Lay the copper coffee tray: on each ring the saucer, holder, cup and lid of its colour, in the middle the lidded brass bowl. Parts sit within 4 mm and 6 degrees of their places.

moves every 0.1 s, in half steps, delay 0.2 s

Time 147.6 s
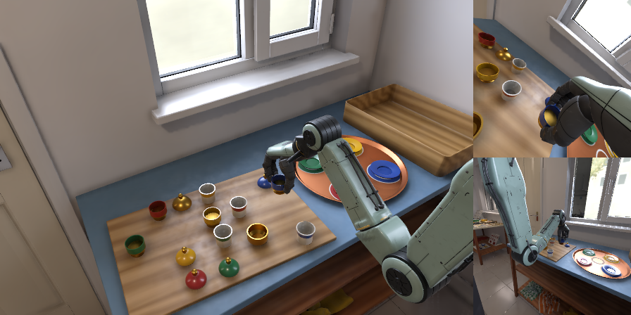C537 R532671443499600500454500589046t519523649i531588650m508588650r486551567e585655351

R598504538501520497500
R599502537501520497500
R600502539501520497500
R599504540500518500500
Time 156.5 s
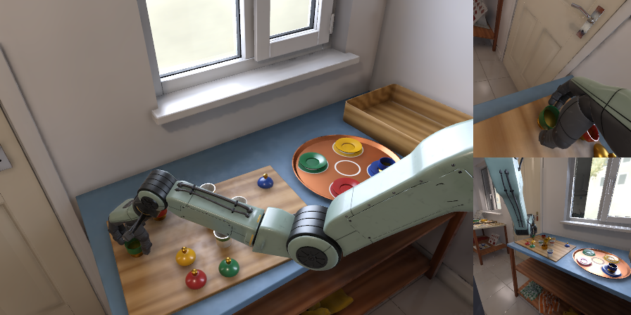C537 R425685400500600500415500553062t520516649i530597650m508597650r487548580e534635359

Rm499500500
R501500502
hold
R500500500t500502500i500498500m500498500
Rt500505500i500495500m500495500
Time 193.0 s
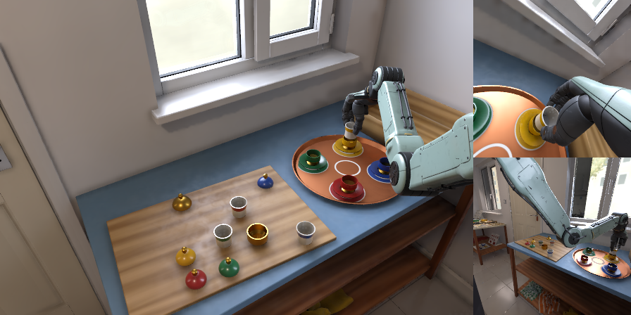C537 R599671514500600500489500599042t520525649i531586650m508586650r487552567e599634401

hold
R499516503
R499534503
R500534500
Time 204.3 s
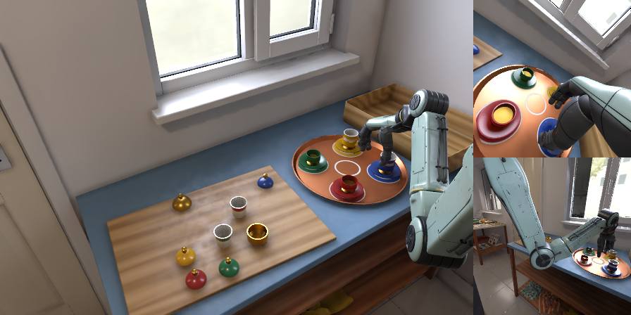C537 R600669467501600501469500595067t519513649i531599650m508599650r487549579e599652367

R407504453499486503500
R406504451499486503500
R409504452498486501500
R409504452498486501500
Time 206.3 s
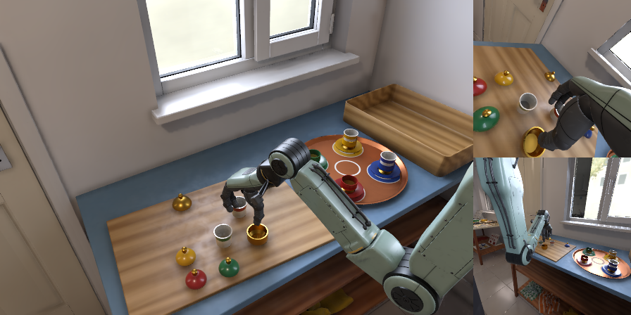C537 R497673412501600500426500567068t519513649i531599650m508599650r487548579e582655347

R459516480499496503500
R479512490
hold
R500500500500500500500
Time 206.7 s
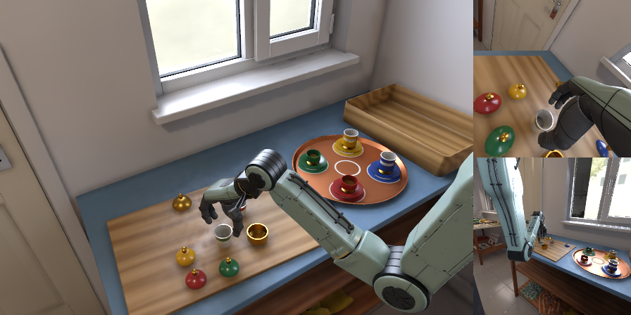C537 R484676406500600500423500564068t519513649i531599650m508599650r487548579e576654348

hold
hold
R500516500t500502500i500498500m500498500
R500532500t500503500i500499500
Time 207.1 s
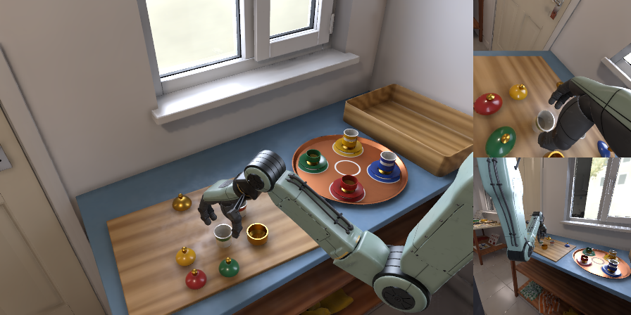C537 R484676406500600500423500564068t519513649i531599650m508599650r487548579e576654348

R502530499t500507500i500497500m500497499r500500498
R502520499t500501500i500499500m500499500r500500501
R500510500t500503500i500497500m500498500r499500500
Rt500498500i500499500m500500501r500500501
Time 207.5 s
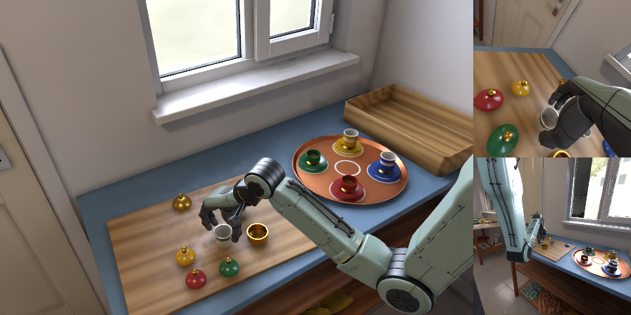C537 R484681406500600500423500564061t520517649i531597650m508596650r487548578e578655347

Rt500499500m500501500
Rm500501500
Rt500502500i500498500m500497500
Rt500505500i500495500m500493500
Rt500509500i500492500m500491500
Rt500510500i500490500m500490500
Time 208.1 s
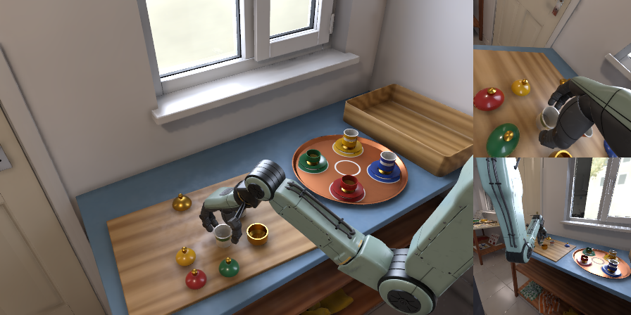C537 R484682406500600500423500564056t520518649i531594650m508593650r487548579e578655346

Rt500510500i500490500m500494500
Rt500497500i500499500m500499500
Rt500502499i500500499m500498498
Rt501507498i499498499m500496498r500500497
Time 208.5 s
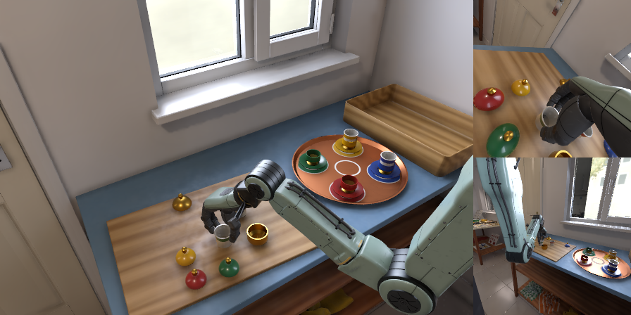C537 R484682406500600500423500564043t519524649i531586650m508587651r487548579e578655346

R500498500t501509499r500500496
R500482500i499497500
R501462502t500507499r500500497
R508442512500502500500r500500497
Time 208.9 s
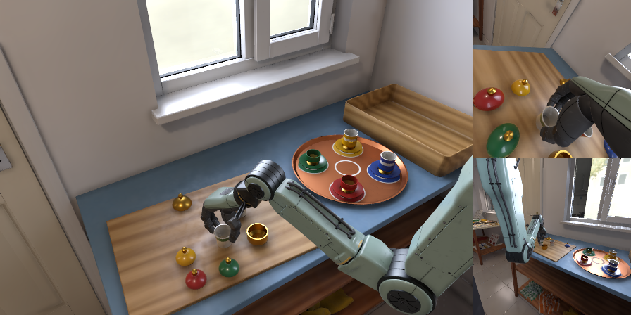C537 R484681406500600500423500564043t520525649i530586650m508586650r487548576e578655347

R522432525500504500500r500500497
R542446548500508500500r500501497
R561468568500512500500r500501497
R571486579500514500500
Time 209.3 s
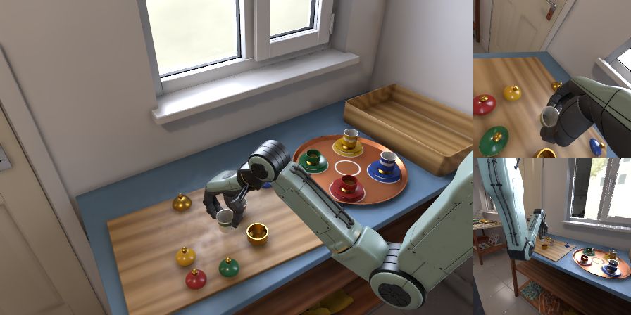C537 R489668412500600500425500566043t520525648i530586650m508586650r487549572e575654350

R573496582500516500500r500501497
R573500582501516497500
R572502580501518497500
R572502580502520499500t499507499r499502499
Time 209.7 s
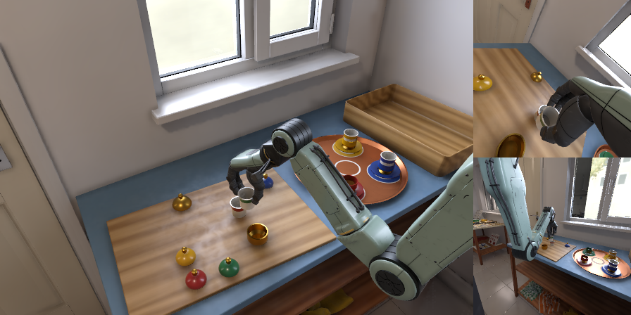C537 R503666428499600500432500574043t520525648i530586650m508586650r487550569e577654353

R572502580502520499500
R572500580502520499500
R570502581500520500500
R570502581502520499500
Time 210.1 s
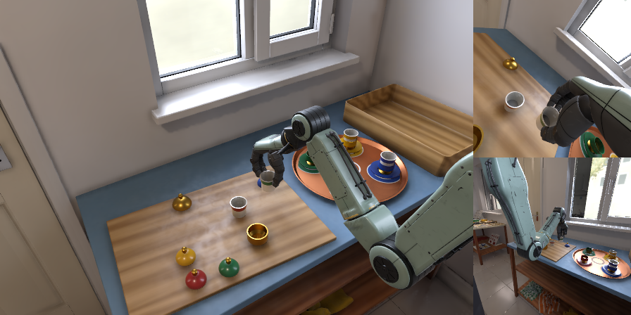C537 R522667448499600500445500584043t519525648i530586650m508586650r486552567e579653360

R572502580501520497500
R572500580501520497500
R572500580502520499500
R572502580502518499500
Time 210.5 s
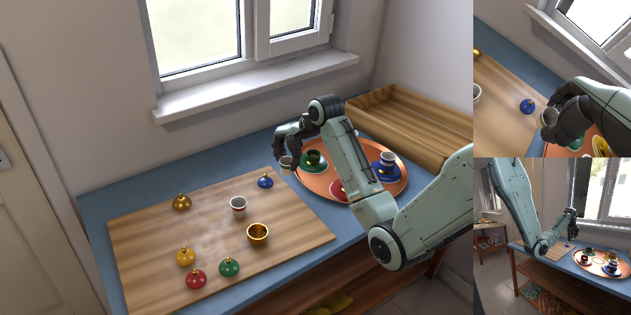C537 R538667466500600499459501591043t519525648i530586650m508586650r486552567e581650370

R570502581502516499500
R568504578502514499500
R562508570502514499500
R548514554502510499500
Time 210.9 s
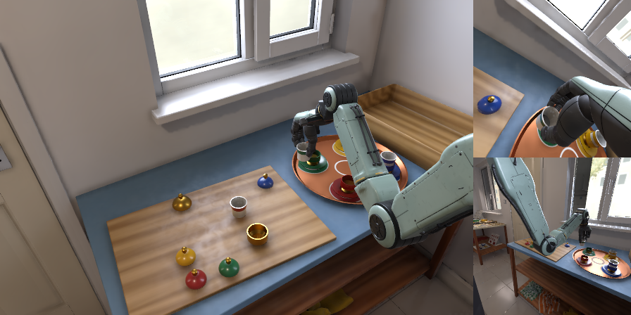C537 R554668484499600499470501595043t519525648i530586650m508586650r486552567e583646380

R530516537502506499500
R513510518
R503502505
hold
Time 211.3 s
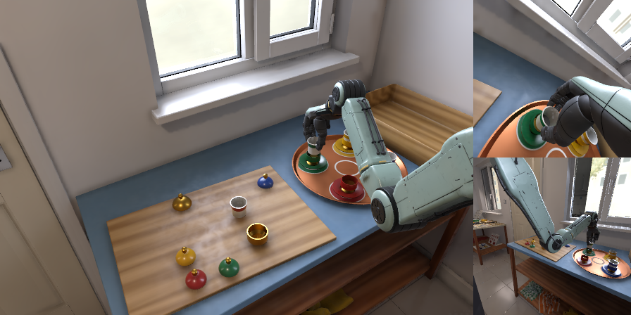C537 R561671493500600499476501597043t519525648i530586650m508586650r486552567e585644385

hold
hold
hold
R500518500
R500534500
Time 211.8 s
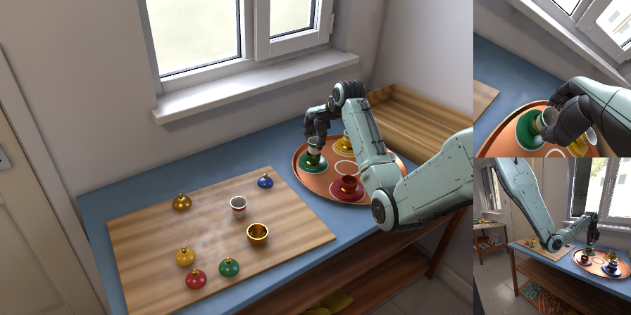C537 R561671493500600500475500597043t519525648i530586650m508586650r486552567e585644385

R500532500
R498522501
hold
R499502498
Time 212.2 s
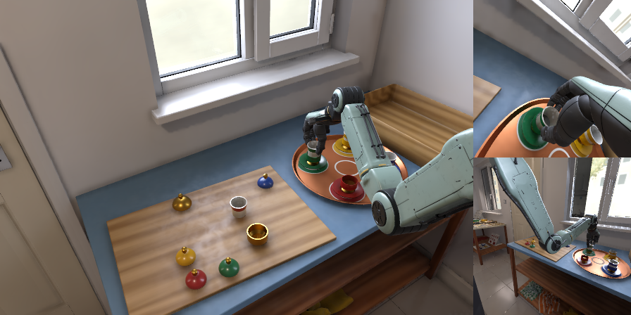C537 R561677493500600500475500597043t519525648i530586650m508586650r486552567e585645383

hold
hold
R500502500t500505500m500497500
Rt500502500i500499500m500499500
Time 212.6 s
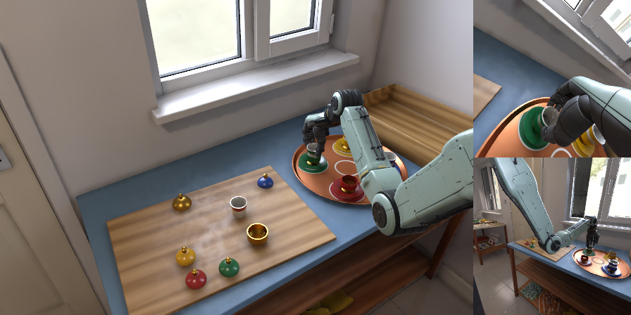C537 R561677493500600500475500597043t519525648i530586650m508586650r486552567e585645383

Rt500500499i500501500m500500499
Rt500499500m500501500
R500498500i500501500m500501500
R500494500t500499500i500501500m500501500
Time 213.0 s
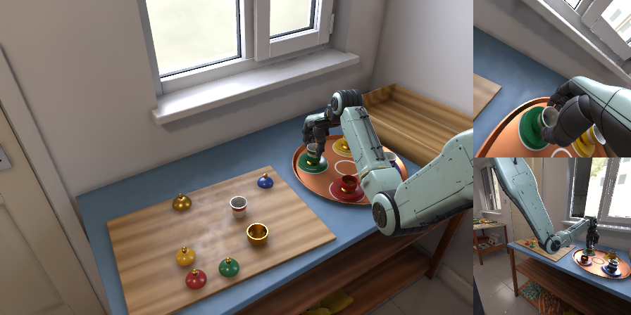C537 R561678493500600500475500597045t519523648i530587650m508587650r486552567e585645383

R500480500t500497500i500503500m500503500
R496468497t500494500i500507500m500507500r500498503
R479464481500496500500t500491500i500510500m500509500r501497507
R458468461500492500500i500508500m500508500r501497508
